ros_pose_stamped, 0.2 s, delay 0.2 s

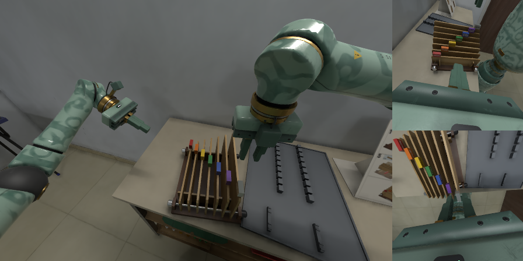R 380 -129 1056, -1 1 -100, -13 -99 -1, 22. L 528 175 1009, -27 -82 -50, -95 31 1, 0. Base. Head 0 42. Camera 174 0 1320, 74 0 -67, 0 -100 0
right_pose: {position: {x: 0.3795, y: -0.1293, z: 1.0557}, orientation: {x: -0.998, y: 0.067, z: 0.005, w: 0.004}}
right_gripper: {position: 0.0222}
left_pose: {position: {x: 0.5277, y: 0.1746, z: 1.0092}, orientation: {x: 0.511, y: -0.699, z: 0.290, w: 0.408}}
left_gripper: {position: 0.0000}
base: {forward: 0.0000, left: 0.0000, turn_left: 0.000}
head: {pan: 0.001, tilt: 0.734}

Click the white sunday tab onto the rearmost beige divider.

right_pose: {position: {x: 0.3972, y: -0.1347, z: 1.0848}, orientation: {x: -0.998, y: 0.067, z: 0.005, w: 0.004}}
left_pose: {position: {x: 0.5276, y: 0.1747, z: 1.0091}, orientation: {x: 0.511, y: -0.699, z: 0.290, w: 0.408}}
base: {forward: 0.0001, left: 0.0001, turn_left: 0.000}
head: {pan: 0.002, tilt: 0.736}
